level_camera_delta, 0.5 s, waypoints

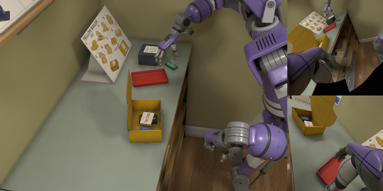R 87 980 1560, 2 100 -7, -88 -2 -48, 79, tips 15 0 125, 24 93 125, 6 94 125, -10 40 66. L 234 970 888, 0 100 0, 43 0 -90, 54, tips 15 -13 124, 24 -81 125, 6 -81 126, -10 -40 66. Base. Camera 1921, -2 61 79, 100 4 0

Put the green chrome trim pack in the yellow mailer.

R528519615508484502501t500500500i500500500m500500500r500500500 L499500500500500500501t500500501i500501500r500500500 B501500500
